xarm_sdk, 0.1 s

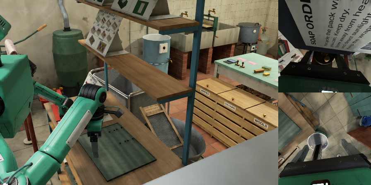R 507 -281 1345, 0 0 -100, 0 -100 0, 110. L 163 645 916, -23 55 -80, -93 -38 0, 69. Base. Camera 621 -1097 1957, 5 90 -44, 100 -5 0
right.set_servo_cartesian([506.8, -281.0, 1345.4, -179.9, 0.1, 0.0])
right.set_gripper_position(850)
left.set_servo_cartesian([163.1, 644.6, 915.6, 179.9, 36.7, -67.8])
left.set_gripper_position(532)
base.move(0.0, 0.0, 0.0)

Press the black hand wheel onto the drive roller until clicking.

right.set_servo_cartesian([506.5, -280.1, 1345.7, -180.0, 0.1, 0.0])
left.set_servo_cartesian([160.9, 649.4, 915.2, 179.8, 37.6, -67.7])
left.set_gripper_position(458)
